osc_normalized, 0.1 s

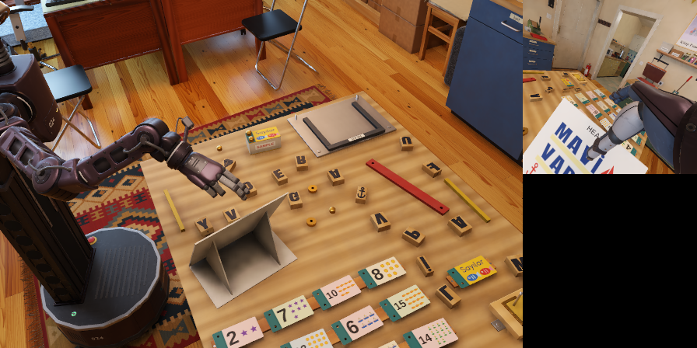R 658 -467 304, 42 2 -91, 66 -69 29, 81, tips 13 -11 103, 20 89 104, 5 90 105, -8 34 56, -18 32 50. Base. Camera 724 -1158 1005, 1 72 -70, 99 -8 -7

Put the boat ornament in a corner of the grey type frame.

[0.002, 0.003, 0.000, 0.000, 0.000, 0.000, -1.00, 0.000, 0.000, 0.000, 0.000, 0.000, 0.000, 0.000, 0.000, 0.000, 0.000, 0.000, 0.000, 0.000, 0.000, 0.000, 0.076, 0.187, -0.071]
